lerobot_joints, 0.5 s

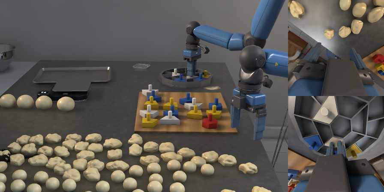R joints 67 12 88 0 -100 -1, 250 -612 52, 1 0 -100, -91 -41 -1, 14. L joints -4 27 79 0 -105 4, 591 178 122, 0 0 -100, 0 -100 0, 94. Torso joints 721. Base. Camera 1429 1077 644, -45 -83 -33, -88 47 0
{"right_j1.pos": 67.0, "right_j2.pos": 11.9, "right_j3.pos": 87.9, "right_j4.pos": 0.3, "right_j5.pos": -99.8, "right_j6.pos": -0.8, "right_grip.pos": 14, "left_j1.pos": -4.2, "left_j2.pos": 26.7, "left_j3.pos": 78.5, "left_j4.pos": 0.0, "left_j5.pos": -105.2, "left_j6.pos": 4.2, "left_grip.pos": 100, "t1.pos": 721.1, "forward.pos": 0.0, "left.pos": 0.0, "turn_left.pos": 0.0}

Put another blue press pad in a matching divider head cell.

{"right_j1.pos": 66.9, "right_j2.pos": 11.8, "right_j3.pos": 89.2, "right_j4.pos": 0.3, "right_j5.pos": -100.8, "right_j6.pos": -0.7, "right_grip.pos": 31, "left_j1.pos": -4.2, "left_j2.pos": 26.7, "left_j3.pos": 78.5, "left_j4.pos": 0.0, "left_j5.pos": -105.2, "left_j6.pos": 4.2, "left_grip.pos": 100, "t1.pos": 721.2, "forward.pos": 0.1, "left.pos": 0.1, "turn_left.pos": 0.0}
